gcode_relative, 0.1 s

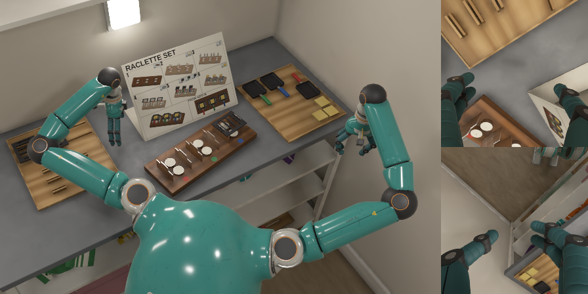R 468 -333 254, 1 1 -100, -14 99 0, 46, tips 0 -32 145, 12 31 146, -12 31 147. L 378 455 125, 1 -1 -100, 95 31 1, 116, tips 0 67 145, 12 -65 147, -12 -66 147. Base. Camera -629 -235 1431, 62 19 -76, 34 -94 4

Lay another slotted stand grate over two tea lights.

T1 G91 G1 X0.0 Y0.0 Z0.0 A0.0 B0.0 C0.0 S46.6
T2 G91 G1 X-6.5 Y23.1 Z0.2 A-0.2 B-0.1 C2.6 S115.2
